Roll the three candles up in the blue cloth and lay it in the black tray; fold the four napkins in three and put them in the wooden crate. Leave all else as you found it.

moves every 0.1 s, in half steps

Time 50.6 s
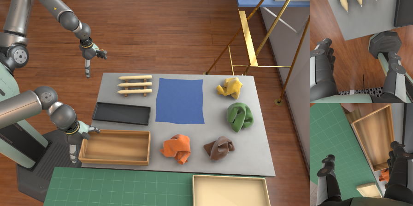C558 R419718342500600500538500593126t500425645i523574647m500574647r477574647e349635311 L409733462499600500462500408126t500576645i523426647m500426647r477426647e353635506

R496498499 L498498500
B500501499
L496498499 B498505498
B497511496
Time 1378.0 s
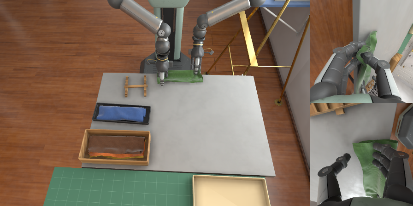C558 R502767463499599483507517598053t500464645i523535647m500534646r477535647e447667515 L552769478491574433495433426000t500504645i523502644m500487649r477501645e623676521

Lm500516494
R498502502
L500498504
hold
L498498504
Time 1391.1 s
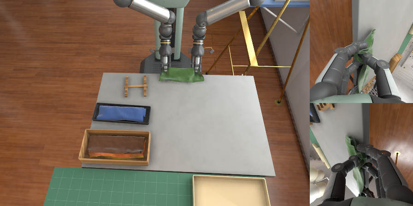C558 R507767481499575434505566575000t500495644i523499643m500511649r477498643e454666515 L552767479492575434495434425000t500501644i523505643m500485649r477506643e622675521

R496472502504500498500e482476507 L498474500504500500500
R498470498506500500500 L498472496506500500500
R500470496506498500500 L498468494506500500500
R498470494506498498500 L498468494506500500500
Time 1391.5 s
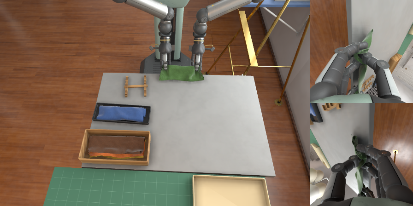C558 R507761480500577437505563577000t500495644i523499643m500511649r477498643e450661517 L552761478492578437495437423000t500501644i523505643m500484649r477506643e623671522

R498468492506500498500 L498468492506500502500e507476512
R498470494506500498500 L499470492506500502500
R498470494506500500500 L499470492506500500500
R497470490506500500500 L498470492506502500500
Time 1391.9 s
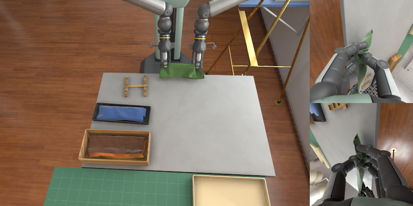C558 R507755479501580440505559580000t500495644i523499643m500511649r477498643e445657519 L552755476492580441495441420000t500501644i523505643m500484649r477506643e624666525

R497470488 L497470490506502500500
R497472490504498498500 L497470488504500500500
R497472488 L497472488
R497472486502500500500 L497470486502500500500
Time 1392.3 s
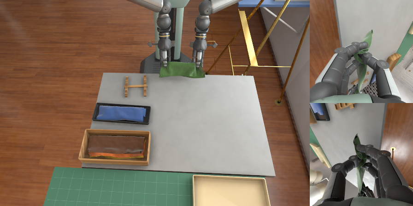C558 R506749475502582442505557582000t500495644i523499643m500511649r477498643e442654521 L551749473492582443495443418000t500501644i523505643m500484649r477506643e625663526

R497472488504500500500 L497472486504500500500
R499472488 L499472488
R497474488502500500500 L497474488502500500500
R497476490502500500500e500486506 L497474490502500500500
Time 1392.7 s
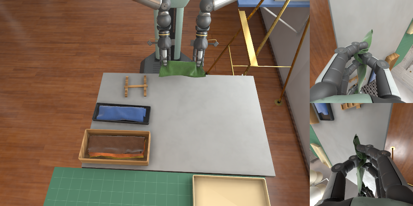C558 R506743473502583444505555583000t500495644i523499643m500511649r477498643e440652522 L551744470492583445495445417000t500501644i523505643m500484649r477506643e625661527

R499480492 L498480492502500500500
R500486494502500500500 L498486494
R498492498 L498492498
hold
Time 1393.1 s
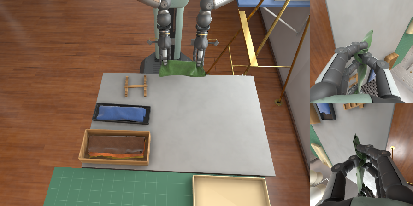C558 R506741471502584446505554584000t500495644i523499643m500511649r477498643e440650523 L551741469491584446494446416000t500501644i523505643m500484649r477506643e624659527

hold
hold
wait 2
R498498502 L498498500
R492494499 L492494499
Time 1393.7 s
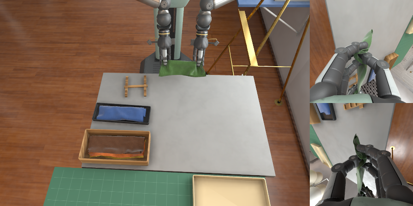C558 R506741471502584445505554584000t500495644i523499643m500511649r477498643e440650523 L551741468492584446495445416000t500501644i523505643m500484649r477506643e624659527

R484490497 L484490497502500500500
R472486494502502500500 L474486494
R465484490 L465482490502500500500
R459480489502500500500 L459480489e457480483
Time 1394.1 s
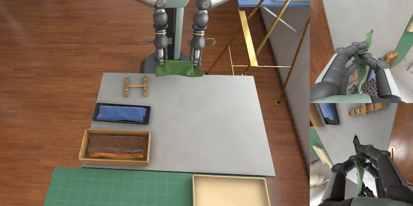C558 R500738469502584446506554584000t500495644i523499643m500511649r477498643e435649525 L545738466491585447494447415000t500501644i523505643m500484649r477506643e620657525

R457480489 L455478487502500500500
R455478487502500500500 L453476487502500500500
R455476487504500500500 L455478487502500500500
R455478487 L457478487502500500500
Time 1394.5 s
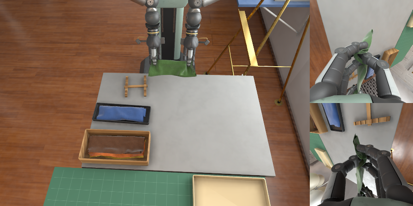C558 R491734466502586448506552586000t500496644i523499643m500511649r477498643e426648528 L535734463492586449494448414000t500501644i523505643m500484649r477506643e610653521

R457478487502500500500 L457478487502500500500
R457478487 L455476487502500500500
R455476487502502500500e471494518 L455476487502500500500
R455478487e473494518 L457478487502500500500
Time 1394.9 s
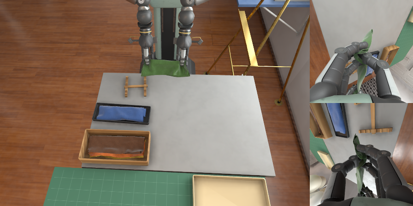C558 R481729462502586450506550586000t500496644i523499643m500511649r477498643e418648533 L526729460492587451494450413000t500501644i523505643m500484649r477506643e600651518

R457478487502500500500e473498518 L457478485502500500500
R459478487504500500500 L457478485502500500500
R457476487 L457476487502500500500
R461478488502500500500 L461478488e456488497
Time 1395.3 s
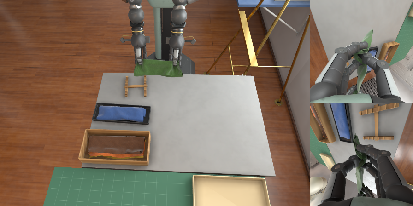C558 R471725459502587451506548587000t500496644i523499643m500511649r477498643e413647537 L516725456492588453494452412000t500501644i523505643m500484649r477506643e590649516

R465480490502500500500 L465482490502500500500e456482503
R473484492 L473484492e464482504
R482490495 L484488495e474486504
R492494499 L494492498500500502500e486492503
